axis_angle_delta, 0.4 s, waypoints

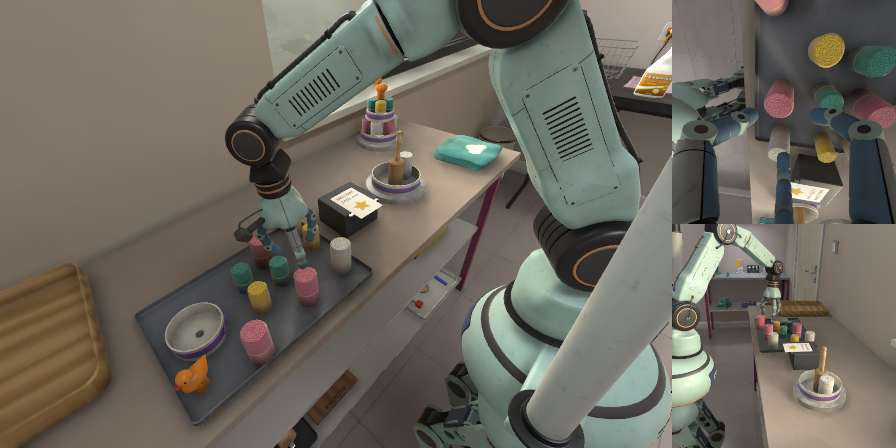R 398 262 161, -6 -9 -99, 92 -39 -2, 67, tips 0 -42 147, 36 20 146, -36 20 146. Base. Camera 9 504 595, 56 -52 -64, -71 -71 -5

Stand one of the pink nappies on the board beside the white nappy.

position: -3.1 13.7 -3.2; rotation: -0.15 -0.11 -0.98 27.3; gripper: 6.7; index: 0.0 0.0 0.0; middle: 0.0 0.0 0.0
